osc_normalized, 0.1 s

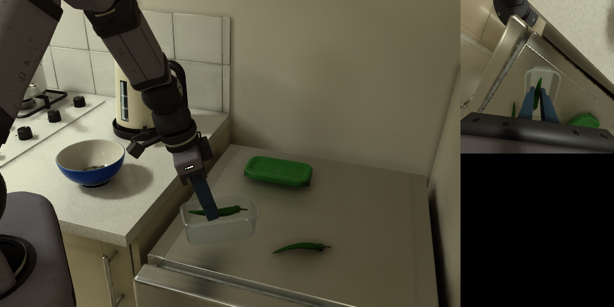R 443 189 69, 29 -8 -96, 27 96 0, 15. Camera 159 -477 598, 39 79 -48, 90 -44 0

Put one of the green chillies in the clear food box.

[0.000, -0.002, -0.073, 0.000, 0.000, 0.000, 0.80]
